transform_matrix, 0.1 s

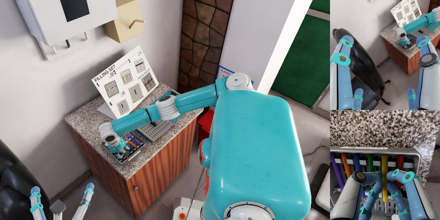R 542 -122 788, -11 -15 -98, 97 21 -14, 14, tips 0 -14 122, 13 0 122, 0 13 123, -13 0 123. L 441 329 1300, 47 -71 -52, -62 -69 38, 126, tips 0 73 123, 73 0 123, 0 -73 123, -73 0 123. Base. Camera 202 442 1792, 13 -66 -74, -98 -21 1
right matrix: -0.223 0.969 -0.109 0.542 0.966 0.205 -0.154 -0.122 -0.127 -0.140 -0.982 0.788; gripper: 0.014; thumb: 0.000 -0.014 0.122; index: 0.013 0.000 0.122; middle: 0.000 0.013 0.123; ring: -0.013 0.000 0.123
left matrix: 0.627 -0.618 0.474 0.441 -0.143 -0.689 -0.710 0.329 0.766 0.378 -0.521 1.300; gripper: 0.126; thumb: 0.000 0.073 0.123; index: 0.073 0.000 0.123; middle: 0.000 -0.073 0.123; ring: -0.073 0.000 0.123
base: 0.000 0.000 0.000

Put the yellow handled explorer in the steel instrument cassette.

right matrix: -0.223 0.969 -0.109 0.542 0.967 0.205 -0.154 -0.122 -0.127 -0.140 -0.982 0.789; gripper: 0.021; thumb: 0.000 -0.017 0.123; index: 0.016 0.000 0.123; middle: 0.000 0.017 0.123; ring: -0.017 0.000 0.123
